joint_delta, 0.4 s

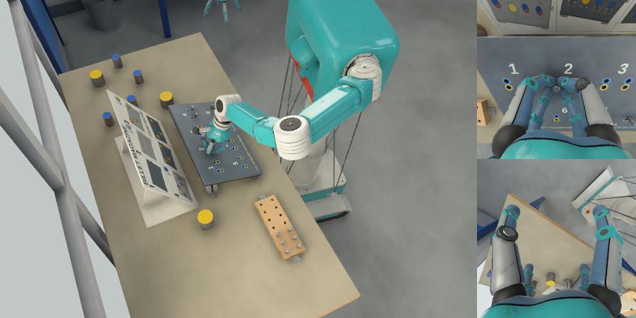R joints 58 101 -57 130 100 -80 -45, 322 -399 215, 0 0 -100, 0 100 0, 126, tips 0 -73 123, 72 0 123, 0 72 123, -72 0 123. L joints 85 50 -94 104 -113 66 44, 511 193 115, 34 6 -94, 77 -58 25, 12, tips 0 12 123, 13 0 123, 0 -14 124, -13 0 123. Torso joints 513. Base. Camera 625 998 1303, -14 -52 -84, -97 26 0

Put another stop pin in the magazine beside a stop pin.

R501501501500501499500500 L513506497511509502504510t500506500i506500500m500496500r496500500 T499 B500500500
